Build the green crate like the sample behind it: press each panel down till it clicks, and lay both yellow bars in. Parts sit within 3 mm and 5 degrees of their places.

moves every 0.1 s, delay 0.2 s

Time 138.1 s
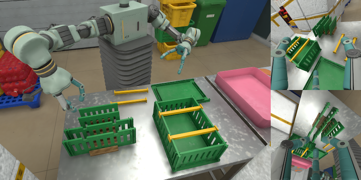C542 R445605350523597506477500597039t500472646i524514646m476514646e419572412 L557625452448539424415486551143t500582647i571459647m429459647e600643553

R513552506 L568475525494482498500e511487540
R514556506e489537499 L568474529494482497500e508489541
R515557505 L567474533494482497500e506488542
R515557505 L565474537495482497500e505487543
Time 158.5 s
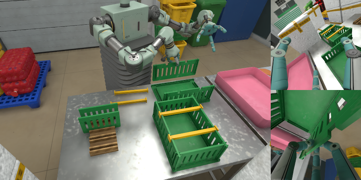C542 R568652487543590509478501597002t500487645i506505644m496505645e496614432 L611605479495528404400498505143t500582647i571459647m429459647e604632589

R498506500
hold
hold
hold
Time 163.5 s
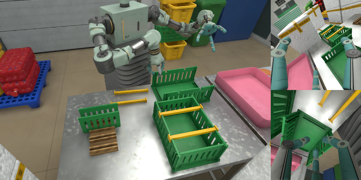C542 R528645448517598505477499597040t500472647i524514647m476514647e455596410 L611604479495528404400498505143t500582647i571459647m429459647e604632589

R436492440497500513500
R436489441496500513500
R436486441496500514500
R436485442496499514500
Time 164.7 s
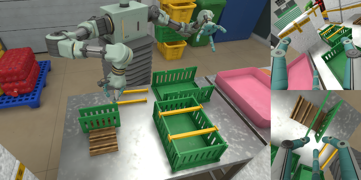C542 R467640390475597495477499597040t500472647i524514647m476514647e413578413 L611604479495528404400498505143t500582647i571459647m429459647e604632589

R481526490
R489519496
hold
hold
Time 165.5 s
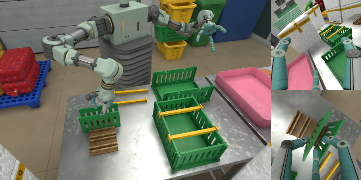C542 R457650383470595493476500597040t500472647i524514647m476514647e410582413 L611604479495529404400498505143t500582647i571459647m429459647e604632589

R500499501
R501499502
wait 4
R496508501t500505500i496497500m504498500
R492518501
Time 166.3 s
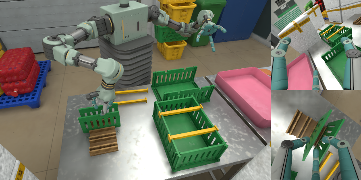C542 R458650383470595493476500597040t500472647i524514647m476514647e410582413 L611604479495529404400498505143t500582647i571459647m429459647e604632589

R489525501500501500500t500505500i496497500m504498500
R489526500t500505500i496497500m504498500
R490523500t500505500i496497500m504498500
R492519500t500505500i495497500m504498500
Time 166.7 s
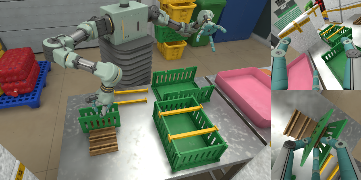C542 R455657383470595493477500597029t500479647i519511647m480512647e409586413 L611604479495529404400498505143t500582647i571459647m429459647e604632589

R495512501t500505500i495498500m504497500
Rt500505500i495498500m504497500
Rt500505500i495497500m504497500
R499499501t500505500i495497500m505498500
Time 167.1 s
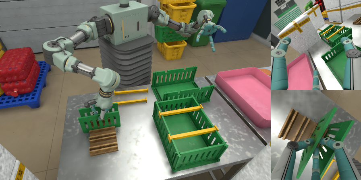C542 R453662383470595493477500597017t500485647i514508647m484509647e408589414 L611604479495529404400498505143t500582647i571459647m429459647e604632589

Rt500500499i495497500m502499500
Rt500507496i491494494m509495495
Rt500521487i475485480m524485482
Rt500532478i465479466m534479468
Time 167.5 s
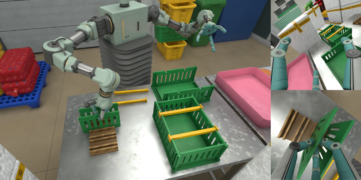C542 R453662383470595493477500597011t500486647i510507647m488507646e408589414 L611604479495529404400498505143t500582647i571459647m429459647e604632589

Rt500534474i468478465m532479467
Rt500533475i470478468m530479469
Ri471477468
R500496501m529478469
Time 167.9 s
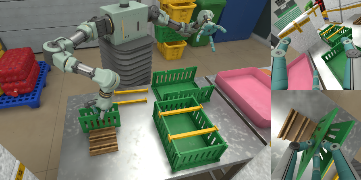C542 R453662383470595493477500597003t500489645i504506644m494506643e407589414 L611604479495529404400498505143t500582647i571459647m429459647e604632589

R500487501i471476468
R500474501
R504457502500498500500
R510443504500495500500i472476468m528477469
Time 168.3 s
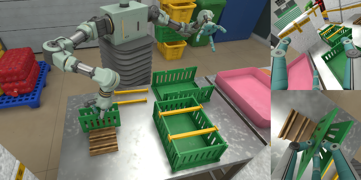C542 R453659383470595493477500597003t500489645i504506644m494506643e407587414 L611604479495529404400498505143t500582647i571459647m429459647e604632589

R522435508500488500500
R534433512499483500500
R544441518499479500500
R550452523499477500500i473475469m528477470
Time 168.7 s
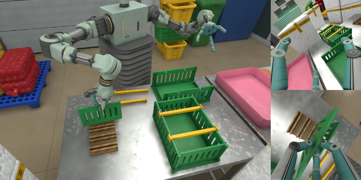C542 R459641384471595490467500594002t500489645i504506644m494506643e410577414 L611604479495529404400498505143t500582647i571459647m429459647e604632589

R557468531500474500500
R562480539500471500500
R565488547500470500500m527476471
R564491552500469499500
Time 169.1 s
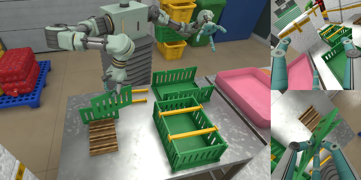C542 R477628393475595481442501582002t500489645i504506644m494506643e421569413 L611604479495529404400498505143t500582647i571459647m429459647e604632589

R562487555500468499500t500533475i474474470
R558481558500468499500
R555476559500468499500
R554474560500468499500
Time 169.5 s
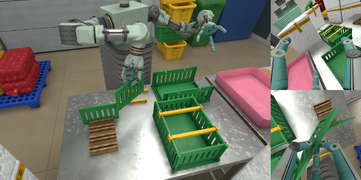C542 R497625410483595474417501556002t500489645i504506644m494506643e438564412 L611604479495529404400498505143t500582647i571459647m429459647e604632589

R554476559500468499500t500533474i475474471m526476472
R555481559500467500500
R556488558501467499500
R554495556501467499500
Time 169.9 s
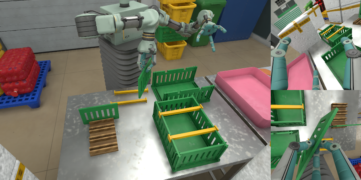C542 R515618429494595469403502523002t500489645i505506644m494506643e456558416 L611604479495528404400498505143t500582647i571459647m429459647e604632589

R547503549501470499500i476474472m525476473
R538510541500474499500
R527517529500481499500
R517523519500487499500
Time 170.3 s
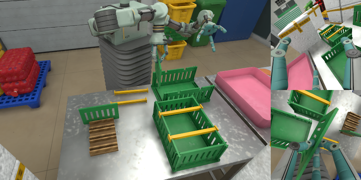C542 R532618446505595469401502489002t500489645i505506644m494506643e473557422 L611605479495528404400498505143t500582647i571459647m429459647e604632589

R508527511t500534473i477473472m524475473
R503527505
R500519502
Ri478473473m523475474
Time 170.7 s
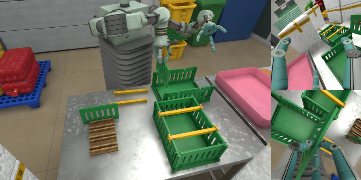C542 R537626451509595470402502478002t500489645i505506644m494506643e479562423 L611605479495529404400498505143t500582647i571459647m429459647e604632589

hold
hold
hold
R498499500500499500500i479472474m522475475
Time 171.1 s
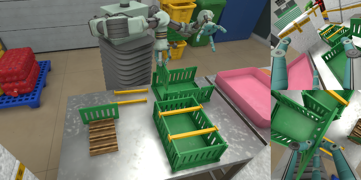C542 R537629451509595470402503478002t500489645i505506644m494506643e479564422 L611604479495528404400498505143t500582647i571459647m429459647e604632589

hold
hold
hold
hold
Rt500535472i480471475m521474476
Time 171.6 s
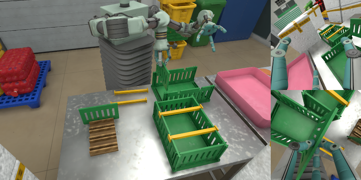C542 R537629451509595470403502477002t500489645i505506644m494506643e479564422 L611605479495528404400498505143t500582647i571459647m429459647e604632589

R498498500
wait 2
R498497501499500502500
R498497501499500504500
R498498501499500504500
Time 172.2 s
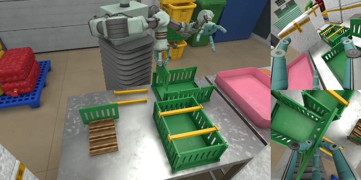C542 R537629451509595470403502477002t500488645i505506644m494506643e479563422 L611604479495528404400498505143t500582647i571459647m429459647e604632589

R498501501i481472475m520473476
R498503501
R498505501
R498508500
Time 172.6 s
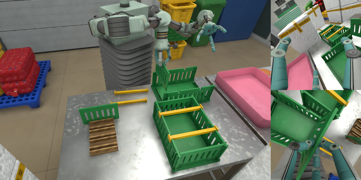C542 R537629451505595469403498477002t500488645i505506644m494506643e481563423 L611605479495528404400498505143t500582647i571459647m429459647e604632589

R498511500
R498515500e504516497
R499516501
R499512501
